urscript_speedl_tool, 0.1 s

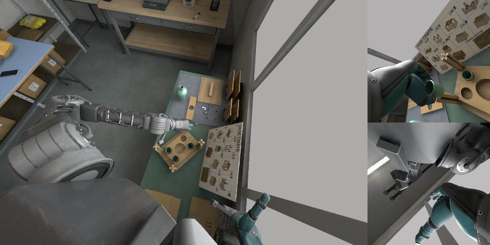R 181 307 -103, 33 -72 62, -31 -70 -65, 96, tips 15 -12 123, 21 106 124, 4 106 125, -13 107 122. L -7 687 238, 1 95 32, -100 3 -3, 36, tips 16 -24 124, 24 -75 125, 6 -74 125, -10 -43 56. Base. Head 45 69. Camera 943, 0 93 36, 100 0 0

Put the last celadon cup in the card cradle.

speedl(in_tool([0.000, 0.000, 0.000, 0.00, 0.00, 0.00]), a=5) # right
rq_move(0) # right
set_thumb([0.000, 0.000, 0.000]) # right
set_index([0.000, 0.000, 0.000]) # right
set_middle([0.000, 0.000, 0.000]) # right
set_ring([0.000, 0.000, 0.000]) # right
speedl(in_tool([0.106, 0.008, 0.235, 0.00, 0.00, 0.00]), a=5) # left
rq_move(198) # left
set_thumb([0.000, 0.000, 0.000]) # left
set_index([0.000, 0.000, 0.000]) # left
set_middle([0.000, 0.000, 0.000]) # left
set_ring([0.000, 0.000, 0.000]) # left
set_base([0.000, 0.000, 0.00])
set_head([0.00, 0.00])
